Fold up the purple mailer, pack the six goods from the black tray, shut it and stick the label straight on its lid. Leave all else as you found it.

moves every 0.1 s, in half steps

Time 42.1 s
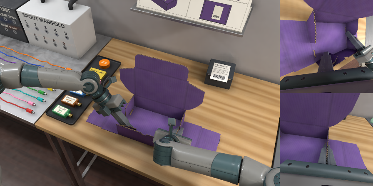C547 R532724408531561573592500460003e583664318 L482722408552582478576443468000e364651412

L423496590e440524489
L396498581502502505500
L380500574509504516500
L376500577514506529500
L377500586520508542500e489462489
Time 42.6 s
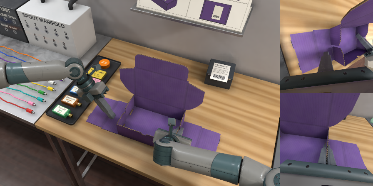C547 R532724408531561573592500460003e583664317 L463721423547586479578449465000e352653409

L382500590523510550500e516448493
L388500591527512556500e536440497
L403508580529512557500
L424524564530512555500
L450532544524510546500
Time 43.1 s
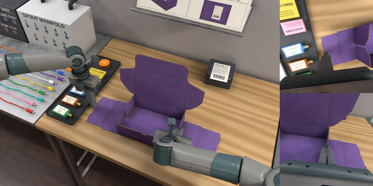C547 R532724408531561573592500460003e583664318 L440724440510599495587489452000e357644408

L472526526
L490512513509504516500
hold
hold
hold
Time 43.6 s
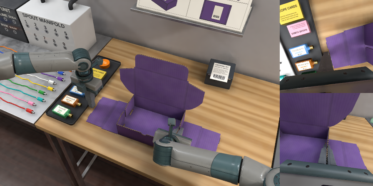C547 R532724408531561573592500460003e583664318 L438726442500600500586500449000e362642409

hold
hold
L503502499
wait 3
L502508501
L504514501501498498500
L512514498
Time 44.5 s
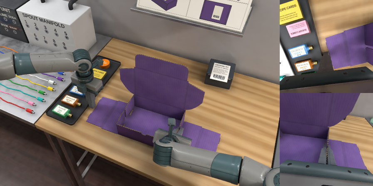C547 R532724408531561573592500460003e583664318 L438727442500600500586500450000e362643409

L517508496503498499500
L517500496516500491500
L514496497531500482500
L512490498544500472500e426490475
L512486498549500470500
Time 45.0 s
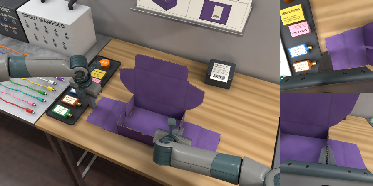C547 R532724408531561573592500460003e583664318 L439727442504599510587501451000e356642407

L512482496549500468500
L513478494549500470500
L516472493544494470500
L519464490538490474500
L529444488521490474500
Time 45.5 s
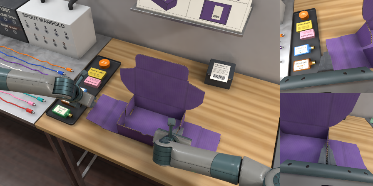C547 R533724408532561573592500460003e583664318 L440723443522586547589501455000e344643403

L539426483506496474500e480484485
L554412483489510468500e470482479
L569404483483524461500
L584406484483530461500
L597410485488528465500
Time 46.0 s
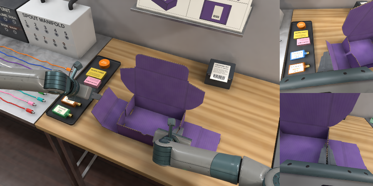C547 R533724408532561573592500460003e583664318 L450706439543580542585481450000e338641399

L605426486496516477500
L605446486506506490524e571464522
L592470492513496499500e588456522
L575490496517490505530e591460521
L557508497517484507500
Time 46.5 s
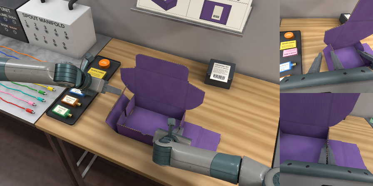C547 R533724408532561573592500460003e583664318 L468696437551575542580476446048e350635403

L547520495515478506525
L540530492509472499500
L533532487506468491516
L521524491502474490500
L511514494
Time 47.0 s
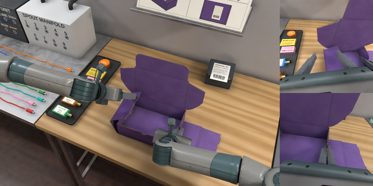C547 R533724408532561573592500460003e583664318 L476700436543572555588479458090e365634407

hold
hold
hold
hold
L511514500497502492500
L520526499494502483500
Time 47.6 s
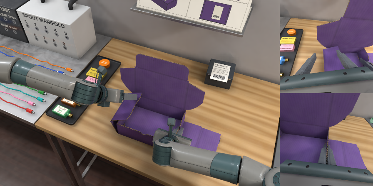C547 R533724408532561573592500460003e583664318 L477701435543571557589477462090e366635407

L525534497495502481500
L527532498498500484493
L527526496
L528520494502498494490e529514509
L528512494505498498500
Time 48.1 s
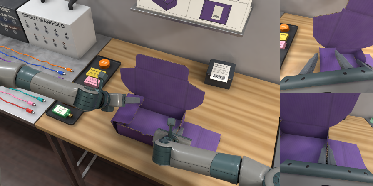C547 R533724408532561573592500460003e583664318 L482707434550567555586467462073e367642410

L526510493507498503491
L525510493510498508500
L524512494512498513492
L518516499516500524500
L512522503520500530497
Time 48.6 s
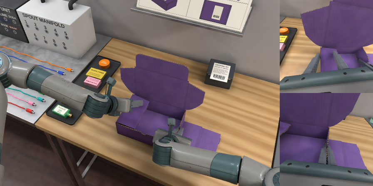C547 R533724408532561573592500460003e583664318 L486709433544566561589477460054e377641411

L506528507525500534500e588478496
L503538510527498530494e587492498
L499544513523498522500e568506502
L498550514519500512491e545526507
L496550516514500503500
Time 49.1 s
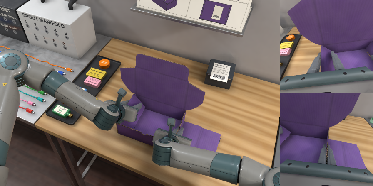C547 R533724408532561573591500460003e583664318 L486716435533561572591499459041e391639411

L497550512511500500492
L492530514507500499494
L488516513503500499483
L481498514
L478488511
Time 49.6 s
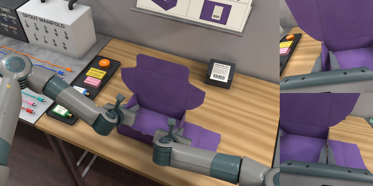C547 R533724408532561573591501460003e583664318 L485720437534558574591499459023e390644413

L481490510
hold
L488494508502498501490
L491496507502498501481
hold
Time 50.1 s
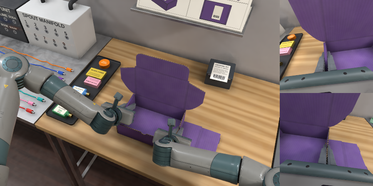C547 R532724408532560573592501460003e583664318 L483719438533558574591500460009e388644413

hold
hold
hold
L496508505e496502500
L496518505
L496530505
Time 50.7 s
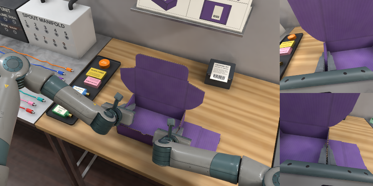C547 R532724408532560573591500460003e583664318 L483720438533558575591500460009e389643412

L494538504
L493550506
L493560506500500500500
L493558506
L493550506
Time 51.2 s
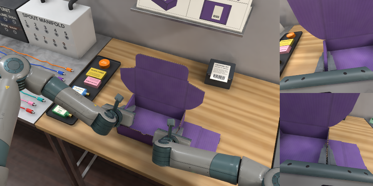C547 R532724408532560573591500460003e583664319 L483722437532559574592500460010e389645413

hold
hold
hold
R500504504500500500500
hold
hold
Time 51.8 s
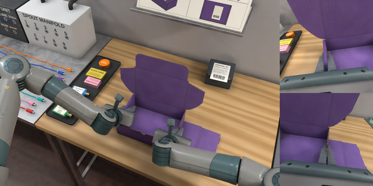C547 R532724408532560573591500460003e583664319 L482723437532560573592500460009e389646413

hold
R499502502
hold
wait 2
R499502502500500500516 L499528508509500499500
R499498502497500501500 L501522507
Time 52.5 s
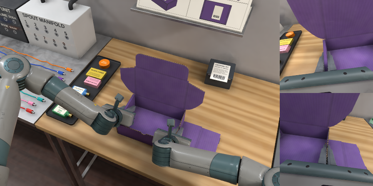C547 R532724408532560573591500460003e582664319 L482723437532561573592500460009e389645413

R501476498492500503500 L501520507
R501448496487500506500 L501520507509502499500
R500410494484500507500
R501392492481500510493
R516396487476498516500
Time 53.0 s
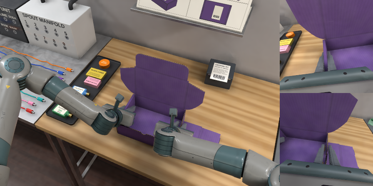C547 R533715407531565569591500460019e583655316 L483723437532561573591501460009e389645413

R535420477469494524489
R561456466461488534500
R577490458455484542500
R586524448451484547500
R586552442447486546500
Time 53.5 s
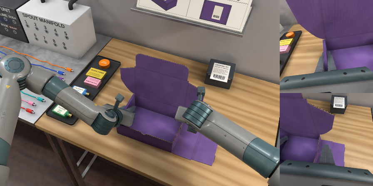C547 R544704400509587549593510465000e590649301 L483723437532561573591501459009e389645413

R584572435446486543500
R583580434446486537500
R586576436448488522500
R588570443450488506500e493516523
R579562459459490484500e484502541
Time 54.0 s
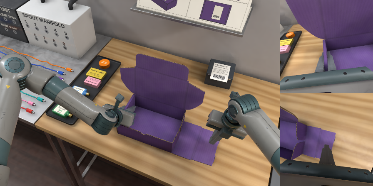C547 R562719388486598514593518468000e594657297 L483723437532561573591501459009e389645413

R563556478469490470500
R538538492481492471500
hold
R506506500497498490500
hold
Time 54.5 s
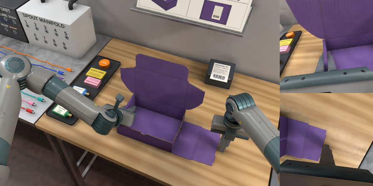C547 R570726385499600500596501471000e591656303 L483723437532561573591501459009e389645413

R500500500
hold
R499504502
R497512503
R491514505
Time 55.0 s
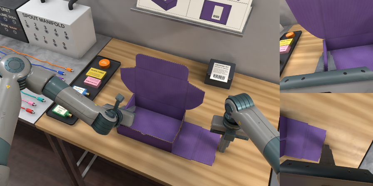C547 R570727385500600500596500471000e591656303 L483723437532561573591501459009e389645413

R485510509
R484502509510502497500
R485498509527500492500
R491494507542500487500
R494488504552500484500
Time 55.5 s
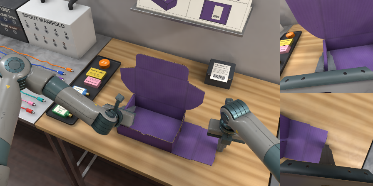C547 R569727386506599514595499470000e593657298 L483723437532561573591501459009e389645413

R494484504556500484500
R491482505556502484500
R489476506554504485500
R487470506549510485500e515512446
R479454509539512494500e507498466
